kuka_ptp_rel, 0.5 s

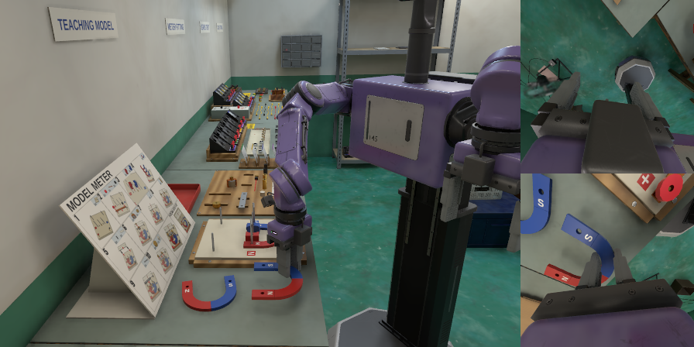R joints 102 -19 50 48 -27 -80 -26, 538 115 52, 0 0 -100, -97 -24 0, 26. L joints 168 81 31 105 -26 -134 70, 417 446 276, 0 0 -100, 0 -100 0, 94. Torso joints 726. Base. Camera 947 730 558, -45 -82 -35, -87 49 -2

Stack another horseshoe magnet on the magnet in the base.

R: PTP_REL {A1 14.66, A2 17.69, A3 1.52, A4 29.49, A5 -3.43, A6 5.62, A7 3.35}
R: GRIP(0.2)
L: PTP_REL {A1 -0.20, A2 0.36, A3 -0.04, A4 0.17, A5 -0.53, A6 0.26, A7 -0.20}
SET_torso({t1 2.6})
